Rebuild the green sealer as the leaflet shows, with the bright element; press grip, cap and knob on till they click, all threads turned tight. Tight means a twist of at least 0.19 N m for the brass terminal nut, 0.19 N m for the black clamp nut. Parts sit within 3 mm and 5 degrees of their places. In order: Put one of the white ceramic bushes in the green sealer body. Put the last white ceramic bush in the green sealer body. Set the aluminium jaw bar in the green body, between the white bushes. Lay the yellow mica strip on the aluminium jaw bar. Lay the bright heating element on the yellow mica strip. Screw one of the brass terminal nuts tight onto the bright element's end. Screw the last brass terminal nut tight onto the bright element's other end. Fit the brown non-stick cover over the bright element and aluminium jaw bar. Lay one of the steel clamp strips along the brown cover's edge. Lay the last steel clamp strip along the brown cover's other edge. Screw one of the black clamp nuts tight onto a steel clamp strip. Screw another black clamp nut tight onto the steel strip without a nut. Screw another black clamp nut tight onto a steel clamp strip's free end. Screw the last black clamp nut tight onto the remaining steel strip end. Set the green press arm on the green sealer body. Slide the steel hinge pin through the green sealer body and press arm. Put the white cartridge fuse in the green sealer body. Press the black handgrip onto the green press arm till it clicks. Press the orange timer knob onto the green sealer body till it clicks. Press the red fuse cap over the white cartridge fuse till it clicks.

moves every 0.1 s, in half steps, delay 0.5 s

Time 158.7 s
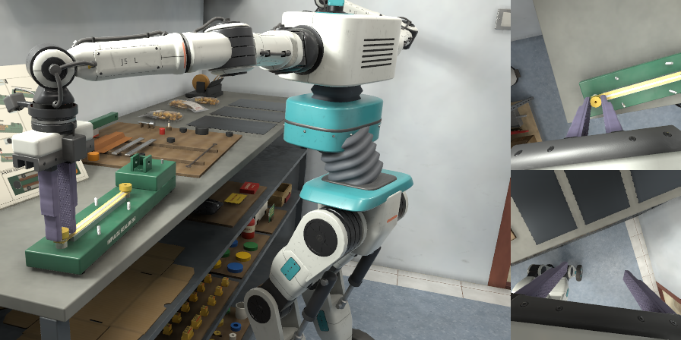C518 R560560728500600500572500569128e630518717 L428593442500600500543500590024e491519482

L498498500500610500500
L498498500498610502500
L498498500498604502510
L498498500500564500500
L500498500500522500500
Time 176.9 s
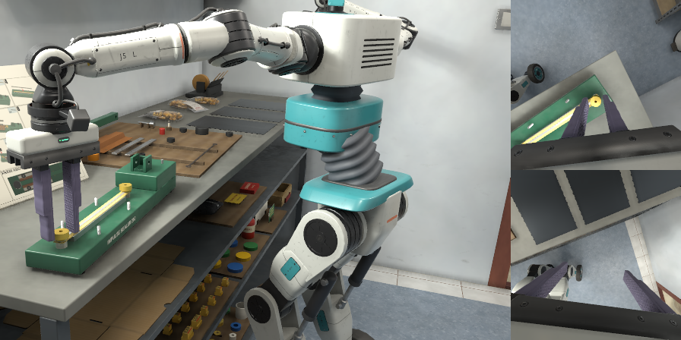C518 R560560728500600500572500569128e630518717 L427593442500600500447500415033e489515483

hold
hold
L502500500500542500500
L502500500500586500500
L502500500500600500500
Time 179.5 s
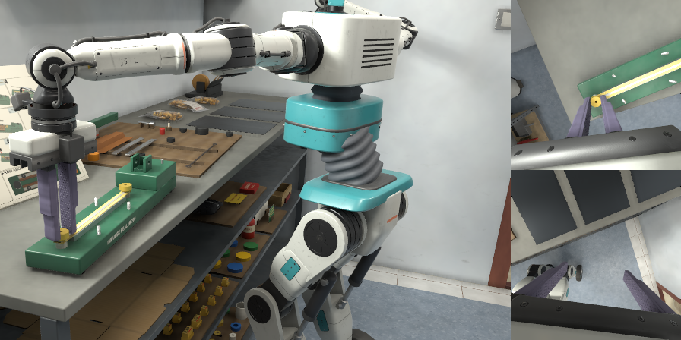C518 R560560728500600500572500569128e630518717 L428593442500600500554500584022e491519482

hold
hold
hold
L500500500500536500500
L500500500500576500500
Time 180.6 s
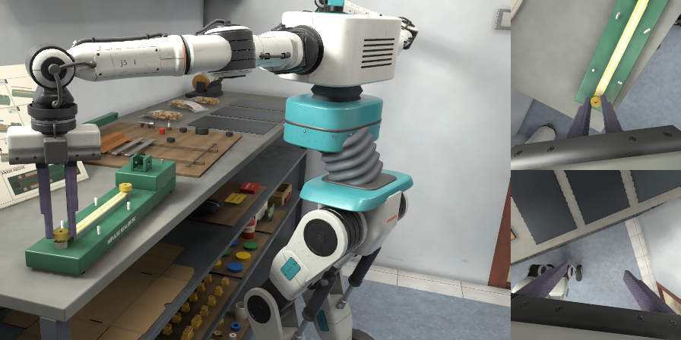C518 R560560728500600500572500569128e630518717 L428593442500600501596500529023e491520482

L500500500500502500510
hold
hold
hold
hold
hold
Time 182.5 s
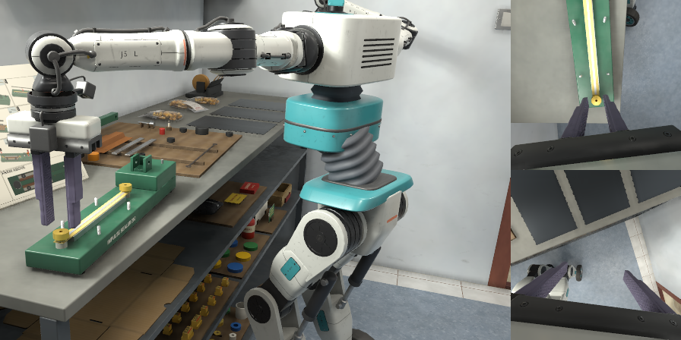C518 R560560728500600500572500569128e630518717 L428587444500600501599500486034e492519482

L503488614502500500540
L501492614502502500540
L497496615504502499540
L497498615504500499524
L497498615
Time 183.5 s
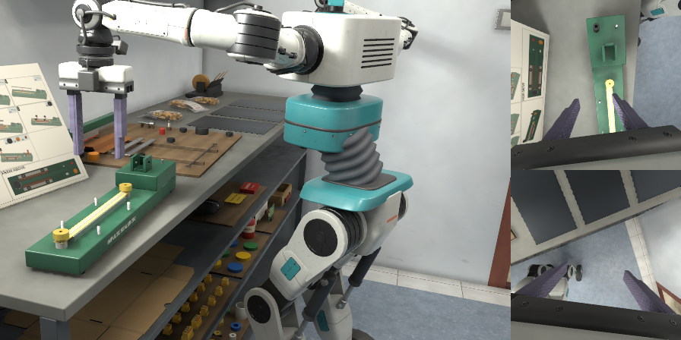C518 R560560728500600500572500569128e630518717 L428575500500600499599500485074e500513480

L484506611
L480508612500502500500
L477508611500502500500
L475510609
L471510608
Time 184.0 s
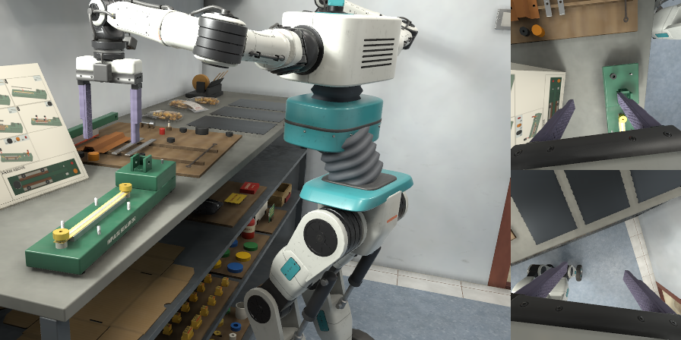C518 R560560728500600500572500569128e630518717 L425575531500600500599500484098e484516485

L468512606500502500500e434526587
L466514607
L462516606
L457520602
L455522599500502502500
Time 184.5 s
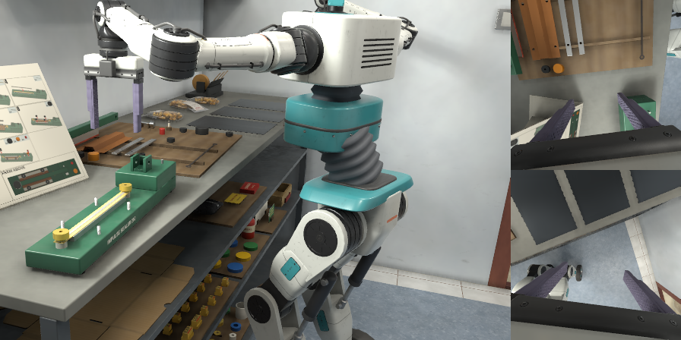C518 R560560728500600500572500569128e630518717 L420577562500600500598500482098e462526502

L452524597
L451530591
L453534581503502504500
L460536563
L471538540500502502500e500504551
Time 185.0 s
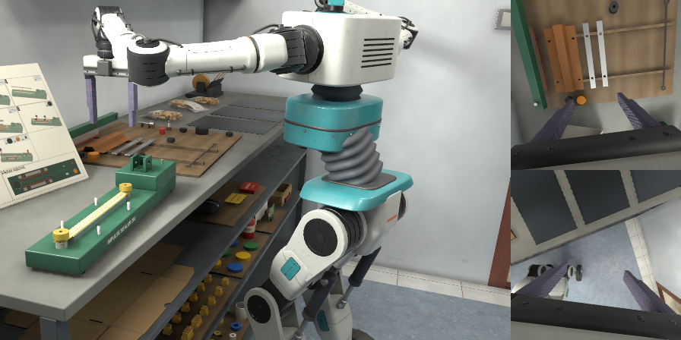C518 R560560728500600500572500569128e630518717 L410582591501600499598499482098e446532528

L482534520e501502526
L489522508
L496512503
hold
hold
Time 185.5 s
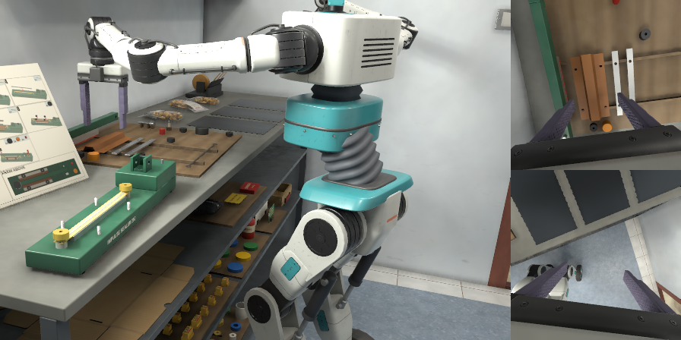C518 R560560728500600500572500569128e630518717 L398590614501600500598499480098e442535555

hold
hold
L504508499
L510520498500502500500
L508532498
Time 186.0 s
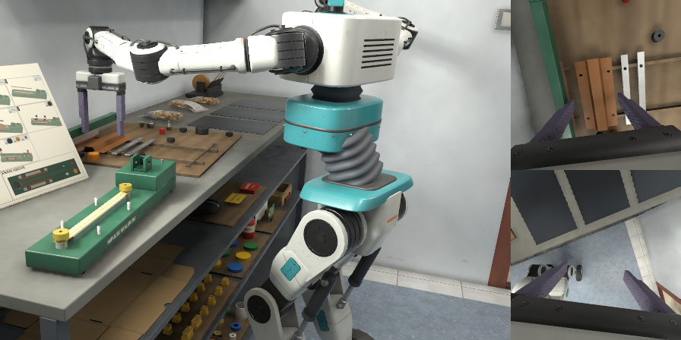C518 R560560728500600500572500569128e630519717 L396595617501600499598499479098e442536559

L502536500
L500526500
L500512502
hold
hold
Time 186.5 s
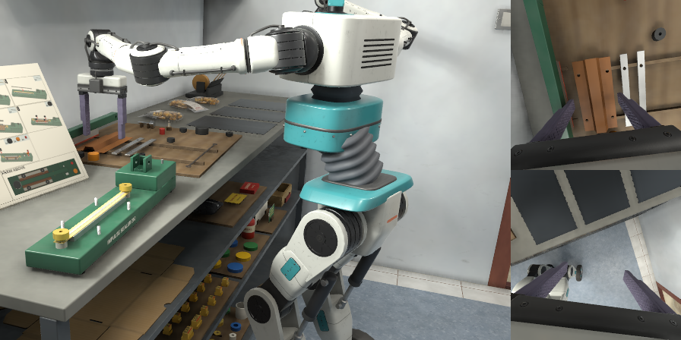C518 R560560728500600500572500569128e630519717 L397598617500600499598500479098e442537558

L500500500500500500460
L500500500500500500460
L500500500500500500460
L500500500500500500460
L500500500500500500490
L500500500500500500490
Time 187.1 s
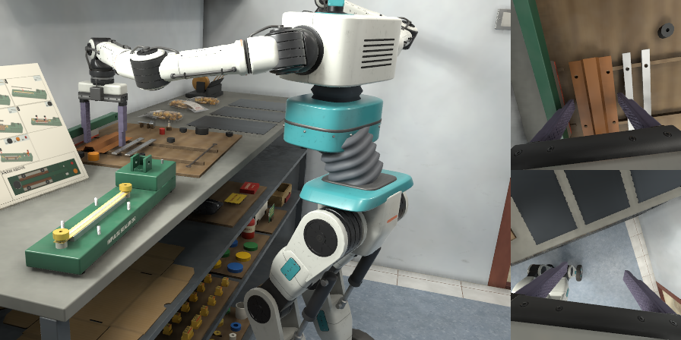C518 R560560728500600500572500569128e630519717 L397602617500600499598500479098e442539558

L500500500500500500490
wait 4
L504480497
L511460492500498500500
L526448476
L543448459
L556452444
L564458432
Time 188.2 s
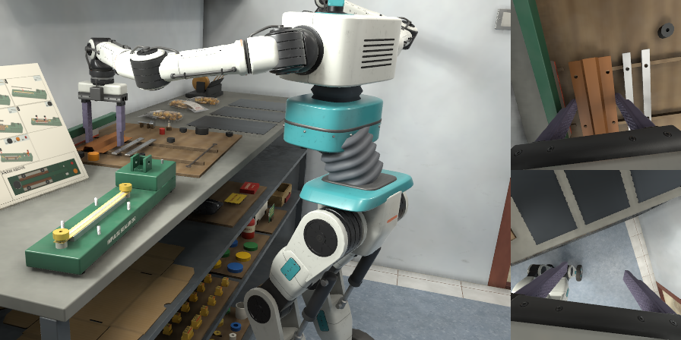C518 R560560728500600500572500569128e630519717 L397602617501600499598499479087e442539558

L562464422e516482409
L558466415
L553470410
L548474407
L542478404
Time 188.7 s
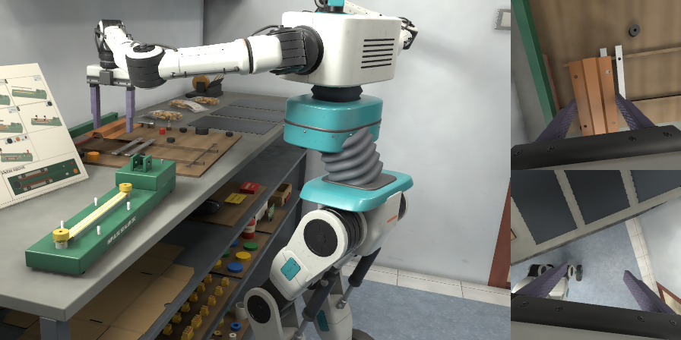C518 R560560728500600500572500569128e630519717 L407589607499600500598501480087e443536544

L535478401
L528480398
L524484395
L517486394
L513486393
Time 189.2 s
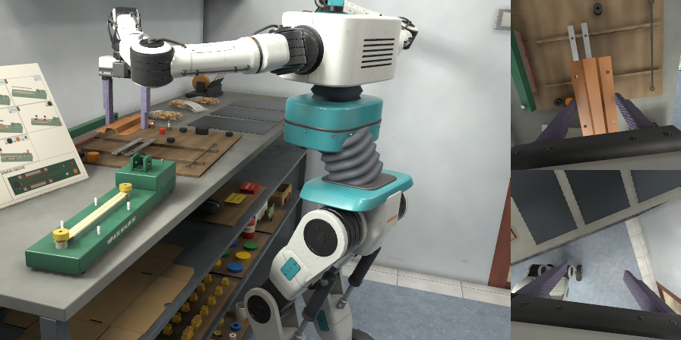C518 R560560728500600500572500569128e630518717 L422580583499600500598501479087e450531519

L509488394
L507492394500498500500e580472451
L503494393e576480460
L501494394
L501496394
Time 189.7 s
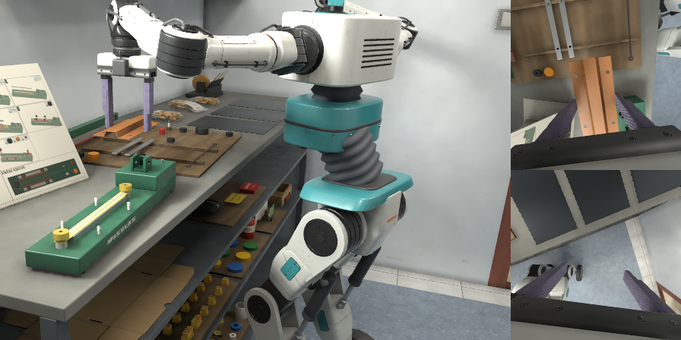C518 R560560728500600500572500569128e630518717 L428576555500600500598500479087e468523496

L501498394
L501502394
L501506394
L503510393e537500491
L505512395
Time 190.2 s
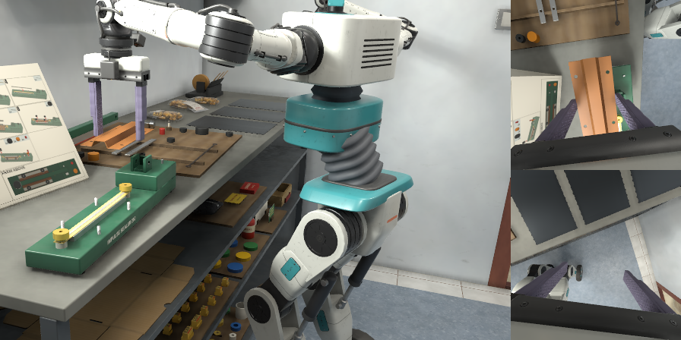C518 R560560728500600500572500569128e630519717 L430574526500600500598500480087e489515483

L510520396
L512528400
L511536412
L512544430
L509546455
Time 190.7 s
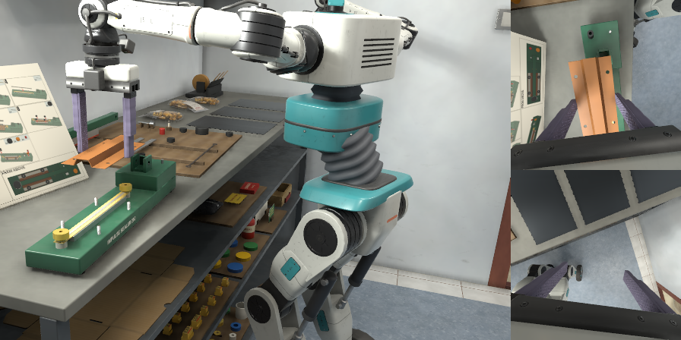C518 R560560728500600500572500569128e630518717 L431575497500600501598500480087e503512480

L505542474
L502530489
L500516498
L500506500
hold
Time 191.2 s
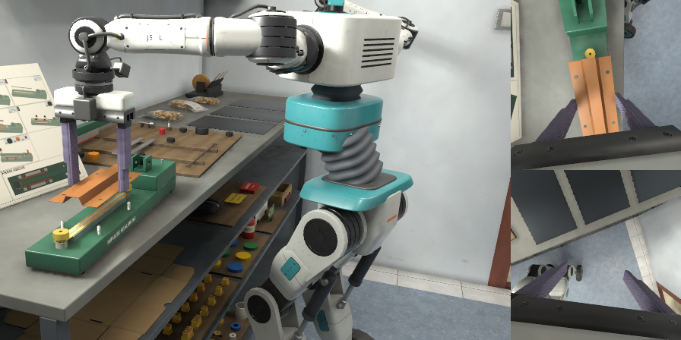C518 R560560728500600500572500569128e630518717 L434584475501600501598500480087e508513478

hold
L498500500
L496504501
L494506501
L494508501
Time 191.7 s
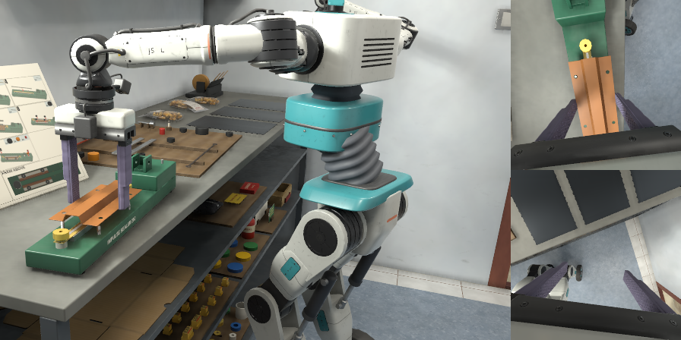C518 R560560728500600500572500569128e630518717 L434591471500600500598500480087e509515478

L498508500
L500510500
L500510500
L500512500
L500512500
L500510500
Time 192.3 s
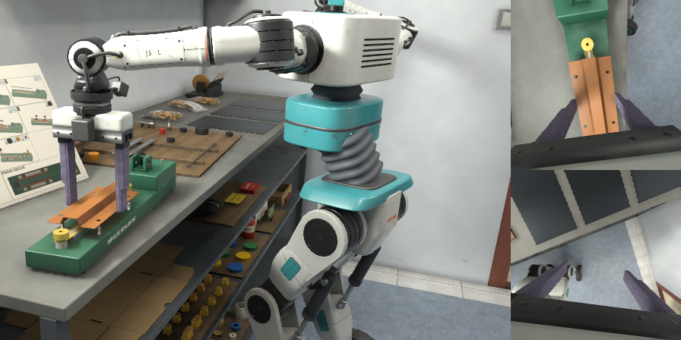C518 R560560728500600500572500569128e630518717 L433592471500600500598500480087e508515478

L500510500
L500512500
L500512500
L500508500
hold
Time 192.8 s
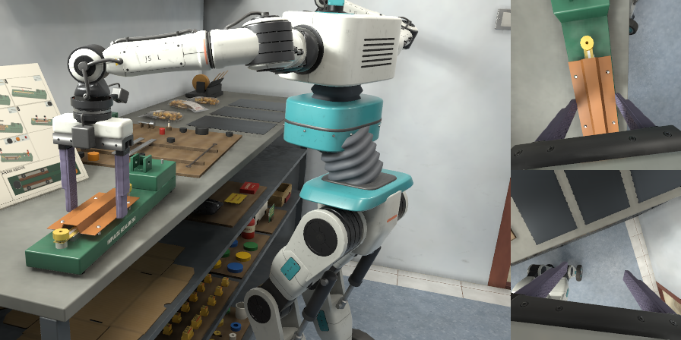C518 R560560728500600500572500569128e630518717 L433595471500600500598500480087e507516478

hold
L500502500500500500510
L500502500500500500509
hold
hold
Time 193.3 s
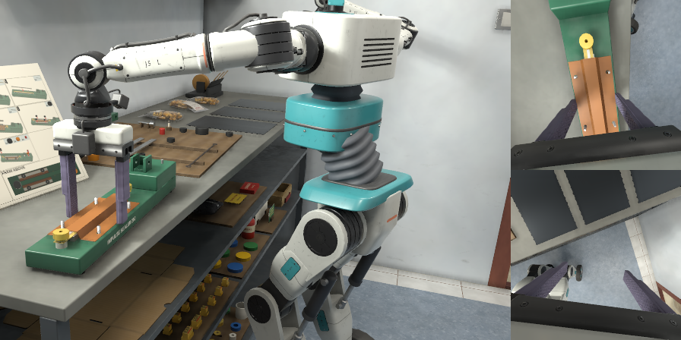C518 R560560728500600500572500569128e630518717 L433598471500600500598500480087e507516478

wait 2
L500492500
L500472500
L500450508500498500500e504496499
L497436525
L493436548
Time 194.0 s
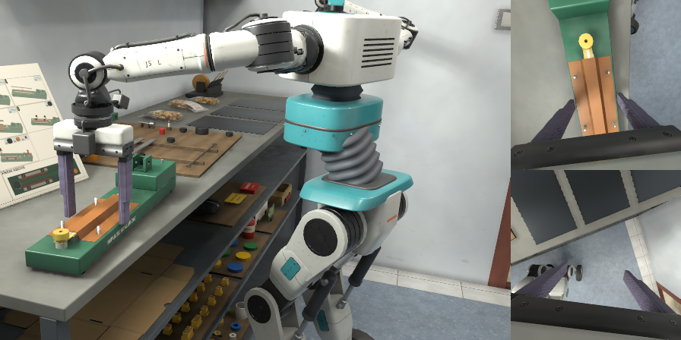C518 R560560728500600500572500569128e630518717 L433598471500600500598500480096e507516478

L490444573
L488456592500502500460
L486468601500502500460
L486478605502500500460
L486486605
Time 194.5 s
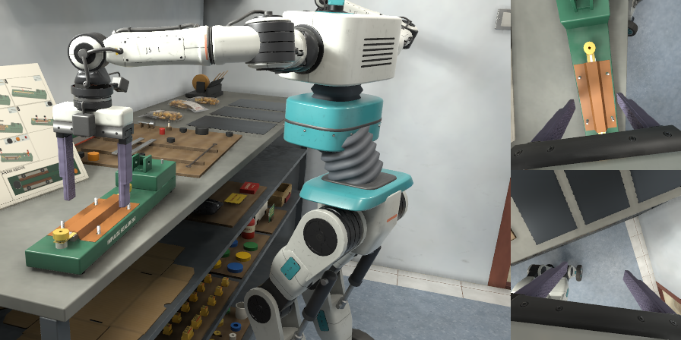C518 R560560728500600500572500569128e630518717 L433588474500600500598500481096e508515478

L486492605502500500460
L487494607502502500468
L487496607
L485500607e430524526
L485502607
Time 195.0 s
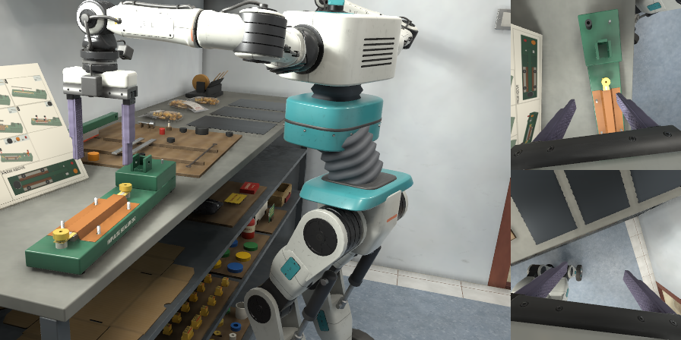C518 R560560728500600500572500569128e630518717 L430577495500600499598500480092e503513479

L485502607
L487506607
L487510607500500500500
L486510605
L486512605
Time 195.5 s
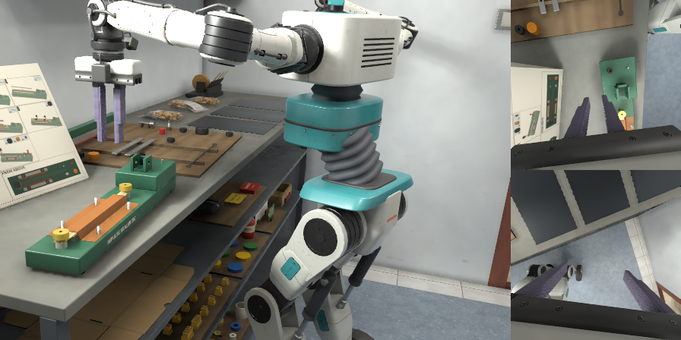C518 R560560728500600500572500569128e630518717 L426575527500600500598500480028e487516484

L486514605
L486516605
L484520605
L486522605e453520583
L486526605500502502500
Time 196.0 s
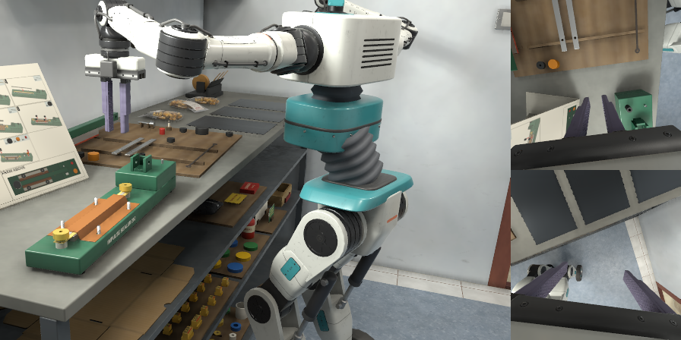C518 R560560728500600500572500569128e630518717 L422577557500600499598500480028e466524498

L486530603
L487534597
L488538584
L491540567
L495542544
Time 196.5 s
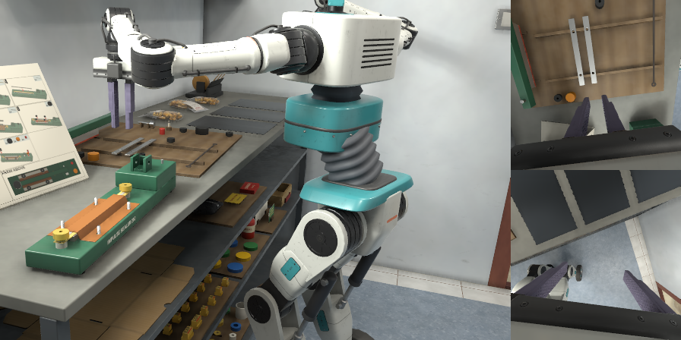C518 R560560728500600500572500569128e630518717 L418582585501600499598499480028e450532520

L497536523
L498524509
L500512502
L500504500
hold
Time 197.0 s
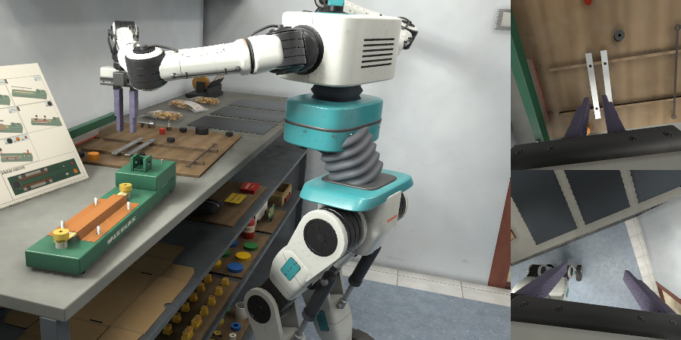C518 R560560728500600500572500569128e630518717 L415591610500600499598500479028e443537542

hold
L502510500500502500500
L506520499
L504520499
L502516500
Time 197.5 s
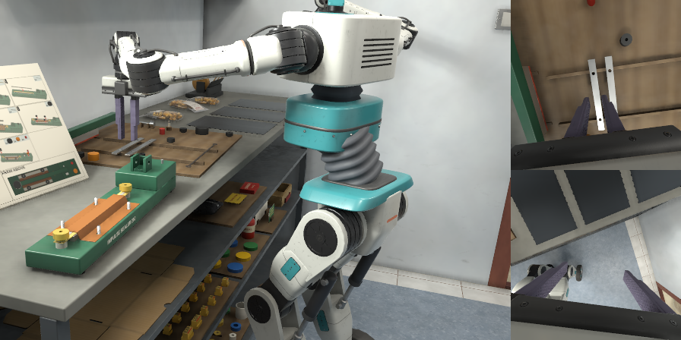C518 R560560728500600500572500569128e630518717 L414597613500600500598500479028e443539544

L500510500
L500506500
hold
hold
L500500500500500500472
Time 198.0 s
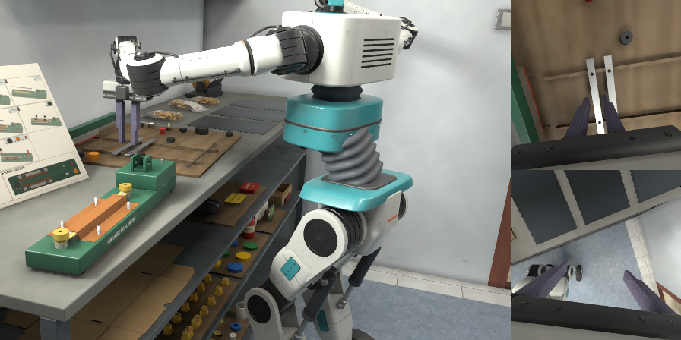C518 R560560728500600500572500569128e630518717 L415601613500600500598500478028e443541544

hold
hold
hold
hold
hold
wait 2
